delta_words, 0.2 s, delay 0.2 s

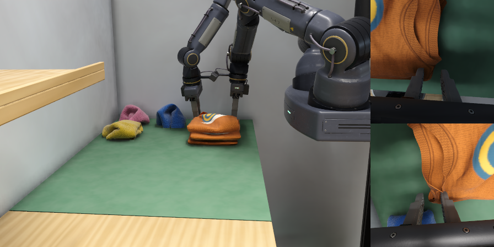R 39 340 1483, 13 98 17, -22 19 -96, 27. L 183 340 1471, -9 100 1, 12 0 99, 27. Base. Camera 1192, 0 25 97, 100 2 0

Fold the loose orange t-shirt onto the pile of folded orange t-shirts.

R right 2 down 1 away 20 tipaway 3 tipright 1 L right 3 away 20 tipaway 0 B500500500
